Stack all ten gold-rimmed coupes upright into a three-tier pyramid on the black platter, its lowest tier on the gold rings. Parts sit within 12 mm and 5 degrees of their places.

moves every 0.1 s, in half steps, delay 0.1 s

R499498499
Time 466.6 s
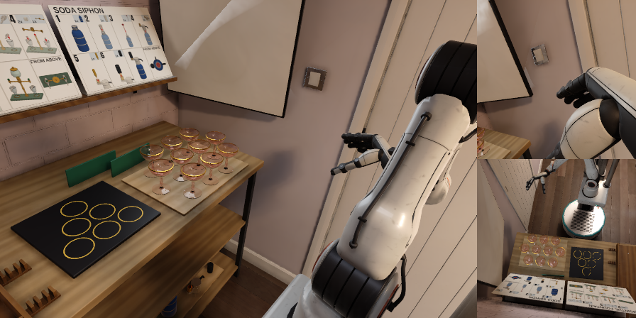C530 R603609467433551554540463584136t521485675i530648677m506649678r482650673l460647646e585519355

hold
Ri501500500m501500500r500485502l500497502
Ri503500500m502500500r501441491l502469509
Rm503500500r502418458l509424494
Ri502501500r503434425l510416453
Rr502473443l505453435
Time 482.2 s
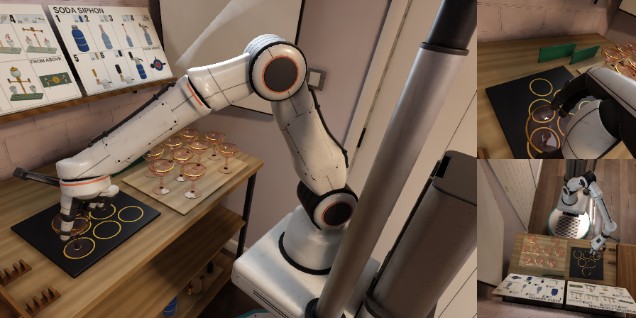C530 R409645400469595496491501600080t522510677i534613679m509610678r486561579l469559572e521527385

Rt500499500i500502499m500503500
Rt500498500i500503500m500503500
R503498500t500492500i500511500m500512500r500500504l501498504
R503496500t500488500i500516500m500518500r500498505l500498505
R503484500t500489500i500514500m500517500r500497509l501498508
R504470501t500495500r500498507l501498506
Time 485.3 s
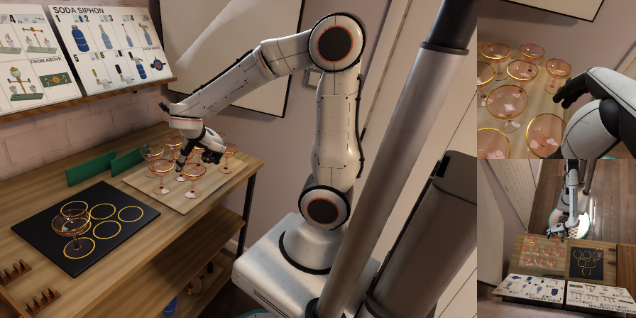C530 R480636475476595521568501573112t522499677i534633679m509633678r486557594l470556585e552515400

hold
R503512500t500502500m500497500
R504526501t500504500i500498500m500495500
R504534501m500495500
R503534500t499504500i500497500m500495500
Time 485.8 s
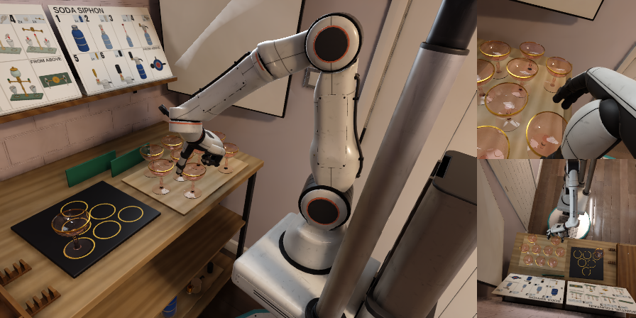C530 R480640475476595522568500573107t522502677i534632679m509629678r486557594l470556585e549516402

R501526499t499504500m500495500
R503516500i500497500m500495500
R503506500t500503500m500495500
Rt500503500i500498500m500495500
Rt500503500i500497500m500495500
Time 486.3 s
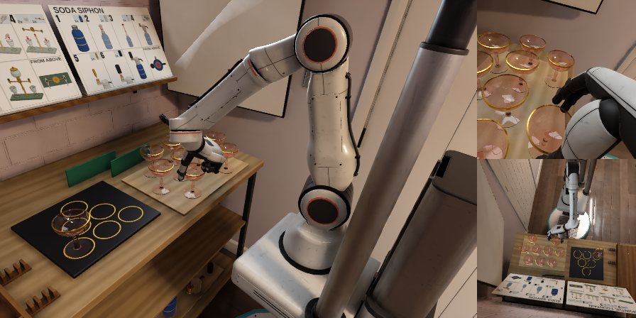C530 R480645475476595522568500573096t521507677i534628679m509621678r486557594l470556585e547517403

Rt500503500m500495500
Rt500503500i500497500m500495500
Rt500504500i500497500m500495500
Rm500495500
Rt500504500i500497500m500495500
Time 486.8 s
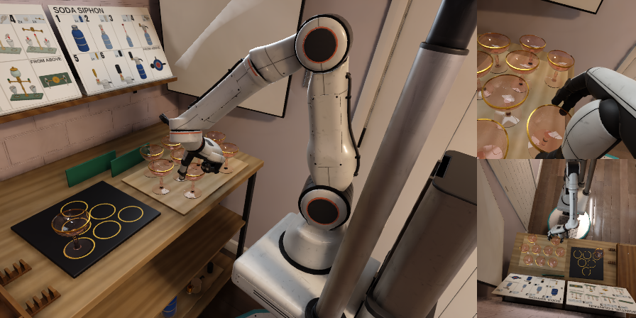C530 R480645475476595522568500573085t521512677i534623679m509613678r486557594l470556585e547517403

Rt500499500i500497500m501500500
Ri500497500
Ri500497500
Ri500497500
Ri500496500
R501496499i500496500
R501484499i500496500
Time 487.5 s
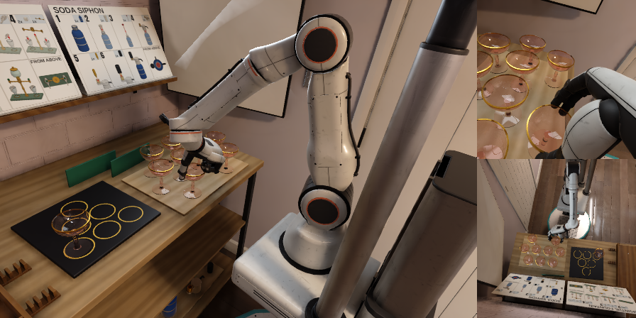C530 R480645475476595522568500573083t521511677i534616679m509613678r486557594l470556585e547517403

R500470494i500495500
R494456473t501504500i500499500m499498500l500500499
R486448450500498500500t501510500i500498499m499496499r500501497l500500497
R470450428t501515499i499496499m500494498r500500496l501500496
R456462415500496500500i499494499r500500496l501501496
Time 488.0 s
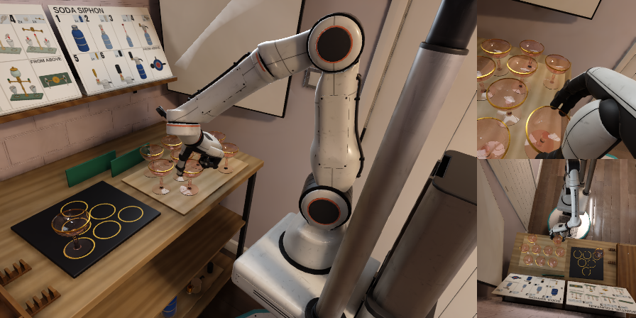C530 R477635467476594522567500574080t521512677i534615678m509612678r486557592l470556583e553515398

R434478414500494500500i499492500m500492499r500500496l501501496
R419492428499494499500r500500496l501501497
R403498443497494500500r500501496l500501497
R396500458499494501500t501513500r500501496l500501497
R393502466499492501500
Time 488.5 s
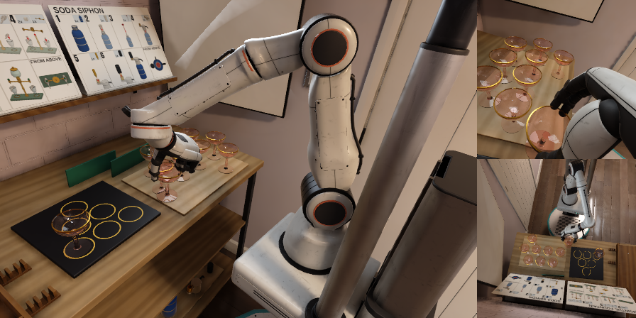C530 R459630449476595522565499576079t521512676i534614678m509611678r486557586l470557578e544517396

R393502469499492501500m500494499r499501496l500501497
R392502471499492501500
R392504471497492503500
R399508463499494504500r500502498l500501498
R402512453500494503500
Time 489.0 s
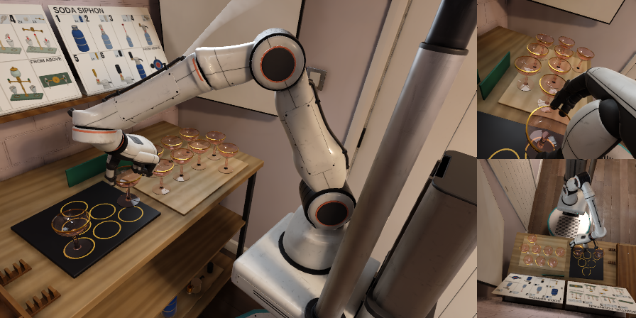C530 R430632440475595520560499580079t521512677i534614678m509611678r486559581l469559574e522527395

R406514446500492503500
R407516441
R419518446499494504500
R428520454
R450516469
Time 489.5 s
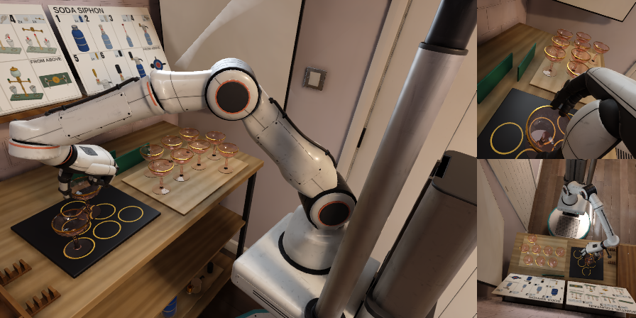C530 R402637425474595519557499582079t521512677i534614678m509611678r486560580l469560572e500546388

R472514480
hold
R499500499
R501496501
hold
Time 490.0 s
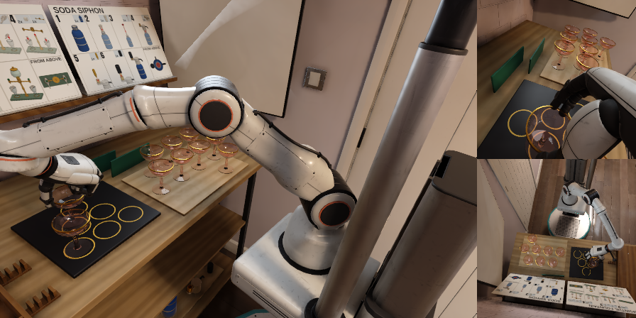C530 R396639421473595518556500583079t521512677i534614678m509611678r486560580l469560572e497549387

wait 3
R504496501
Rt500514500r499501499
hold
R503496500
hold
R504500498499500499500
R507506495498500496500
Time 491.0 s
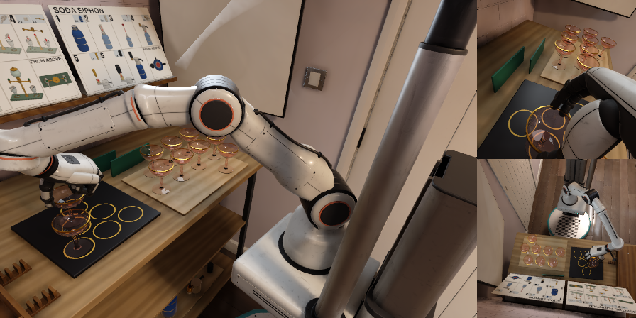C530 R396639421473595518556500583079t520512677i534614678m509611678r485561579l469560572e497549387

R510508495497500495500
R510510495496498496500
R507508498497500497500
R504506498499500499500
R504502498
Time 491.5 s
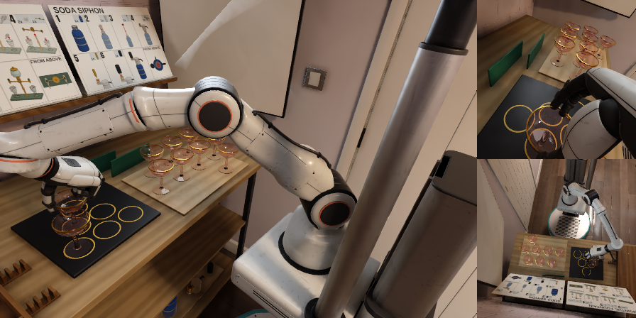C530 R398642420476596516556500583079t520512677i534614678m509611678r485561579l469560572e497550387

hold
hold
hold
R501498501
R503500500
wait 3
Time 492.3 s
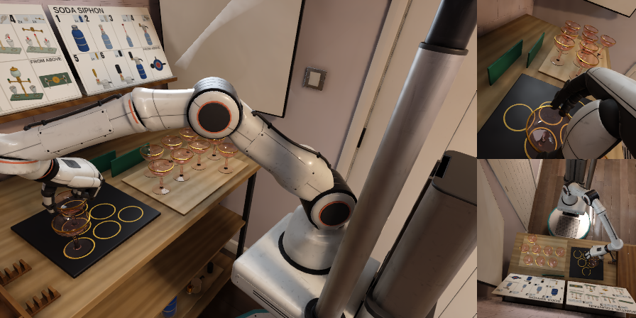C530 R398643420477596515556500583079t520512677i534614678m509611678r485561579l469560572e497550387

R501502501t501507500i500497500m500497500
Rt501500500i500500501m500499500
Rt500499500i500501500m500501500
Rt500499500i500501500m500502500
R503500500t500498500i500502499m500503500
Rt500497500i500503500m500503500
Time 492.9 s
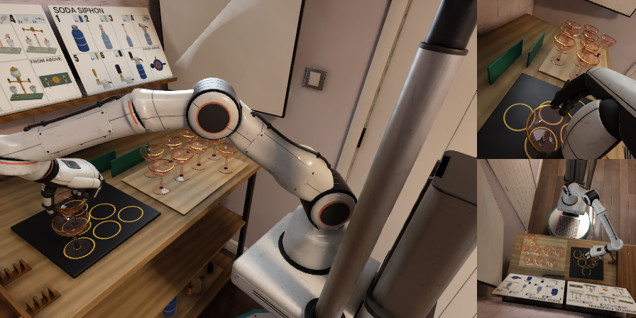C530 R398644420477596515556500583084t521510677i534616679m509614678r485561579l469560572e496551387

Rt500492500i500510500m500512500r500498505l501498505
R503494500t500488500i500515500m500517500l500499505
R504482501i500513500m500515500r500498510l501497507
R506466503t501497500l500499505
R510452509500502500500t501502500r500501505l500500502
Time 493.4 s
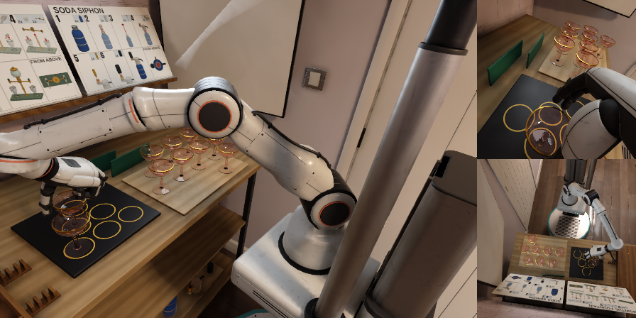C530 R398640420477596515556500583114t521498677i534633679m509633678r486558589l469557580e497549388

R520446520500504500500r500500503l501500502
R536444543500510500500t500501500l501500502
R554450562500514500500r500499502
R564460573501518501500r500499502l500500502
R570470578503520500500
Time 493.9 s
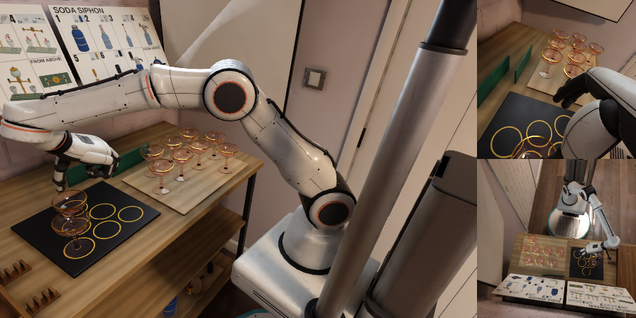C530 R407628430477596517562501578112t521500677i534634679m509633678r486558593l469557582e503542391

R571482580503520500500l501499501
R570490581503522500500l501499501
R570492581501524499500
R571494582501524499500
R571496580503524500500
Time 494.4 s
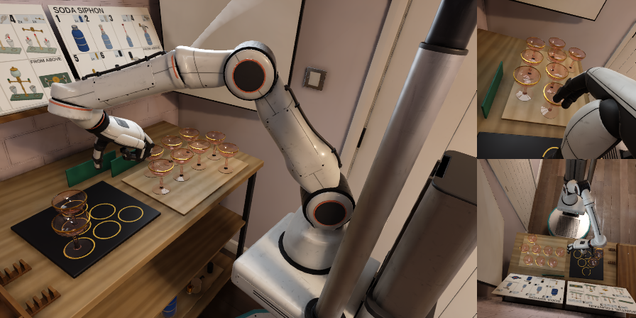C530 R426624453480596522576501564112t521500677i534634679m509633678r486557594l470556584e513533400

R570498581503524500500
R571498582503522500500
R571498582503522500500
R571504582503522500500
R568514580501522499500
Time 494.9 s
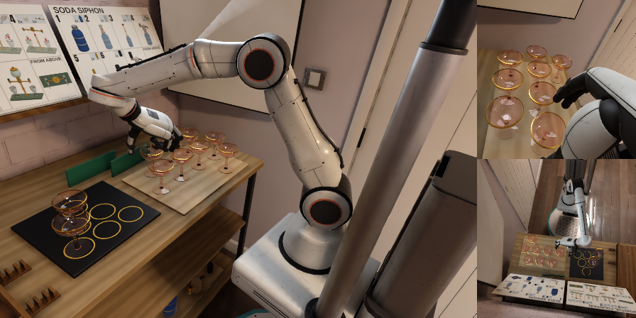C530 R445624475484595528588501547112t521500677i534634679m509633678r486557594l470556584e520529408

R565526580501520499500
R564532579503520500500
R556532569503516500500
R549532560503512500500
R533526541
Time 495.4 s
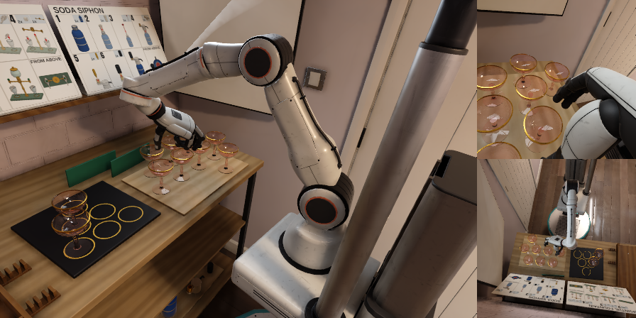C530 R462633497490595530595501531112t521500677i534634679m509633678r486557594l470556584e522531418

R520518520
R507508504
R503502500501502499500
hold
hold
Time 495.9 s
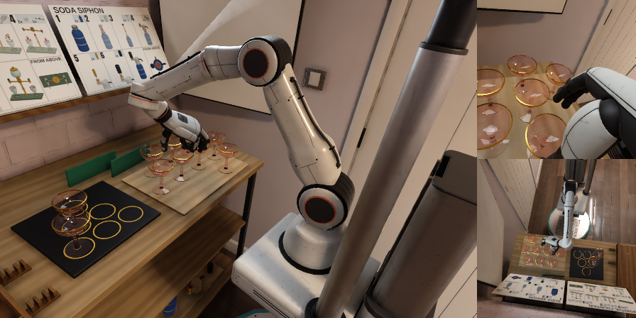C530 R465635500491595531596500529112t521500677i534634679m509633678r486557594l470556584e521532420

hold
hold
R501498499
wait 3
R503512500t500504500i500498500m500496500
R503526500
R503536500t500504500m500495500
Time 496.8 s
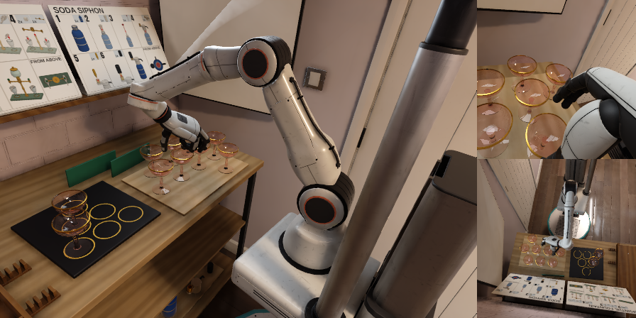C530 R464637500491594531596500529108t522502677i534632679m509631678r486557594l470556584e520533420

R503534500t500504500i500498500m500495500
R503526500t500504500m500495500
R501514499t500504500i500498500m500495500
R501504499t500504500i500498500m500495500
Rt500504500m500495500
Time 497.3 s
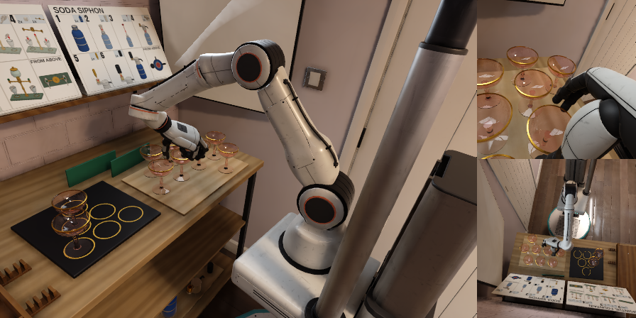C530 R464645500491594531596500529097t522508677i534630679m509623678r486557594l470556584e518535422

R503498500t500504500i500498500m500495500
Rt500504500i500498500m500495500
Rt500504500i500498500m500495500
Rt500504500i500498500m500494500
Rt500499500i500498500m500494500
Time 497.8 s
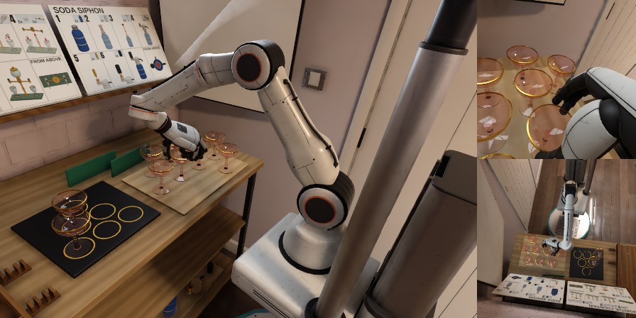C530 R464645500491594531596500529086t522513677i534627679m509615678r486557594l470556584e518535422

Ri500497500m500499500
hold
Ri500498499
Ri500497500
Ri500496500
Ri500495500
R503496500i500496500
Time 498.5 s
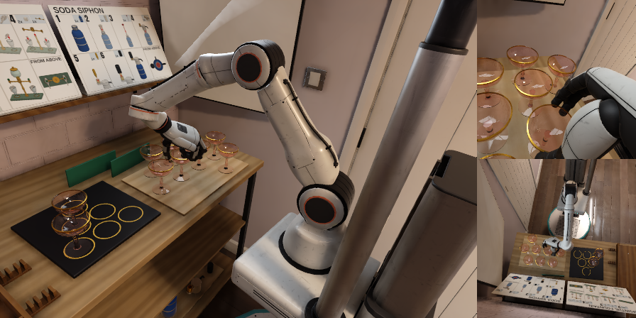C530 R464645500491594531596500529083t522512677i534619678m509613679r486557594l470556584e518535422

R503484500i500495500
R507470495i500495500
R525458484500494500500i500500499
R545452468500486500500t500506500i500499500m500497499r500500499
R559454446500476500500t500511500i500497500m500495499r500500496l501500497
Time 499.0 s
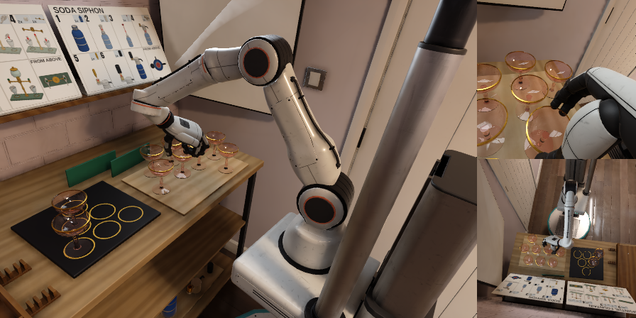C530 R469637497489594531594500534082t522511677i534616678m509613678r486557594l470556584e526528417

R563464430500468500500t500514499i499494500m500493498
R548476419500464500500r500500496l501501496
R529484413500462500500t501513499i499493499m500492498r500500496l501501496
R509488414499462499500m500492499r500500496
R497492417499462499500r500501496l500501497
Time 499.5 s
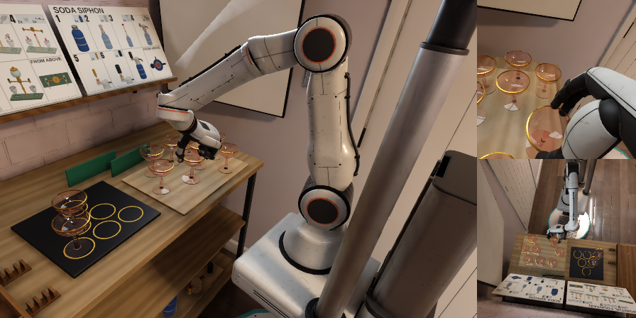C530 R479631475478594526577500564079t521513676i533615678m509612678r486557587l470557578e550516401

R481492422499462499500i500494500m500493499r500501496l500501497
R470492428499464499500
R461492436499464499500r500501496l500501497
R453494442497462500500
R446494446497462500500
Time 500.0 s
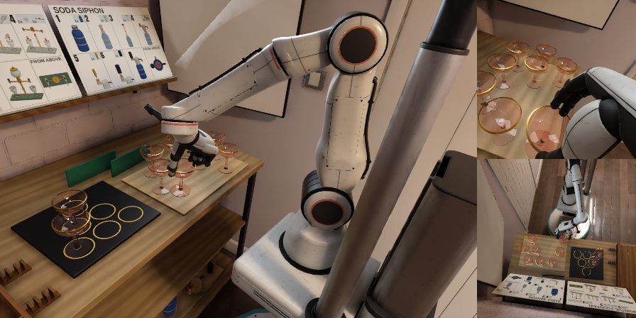C530 R470630455472594517549499587079t521513676i534615678m509612678r486558581l469559573e560514395

R442494451499462501500r499502499l500501499
R438496455499462501500
R434496457499460501500
R431496457499460501500r500502499
R430494459499462501500
